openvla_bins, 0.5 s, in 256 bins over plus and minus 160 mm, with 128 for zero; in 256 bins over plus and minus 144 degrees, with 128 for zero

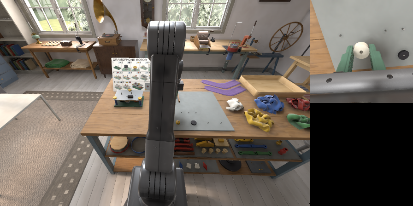R 124 -40 841, 0 75 66, 100 2 -2, 29. Base. Head 3 41. Camera 679, 0 -75 -66

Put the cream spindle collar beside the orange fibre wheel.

40 98 154 128 128 128 1 128 128 128 128 128
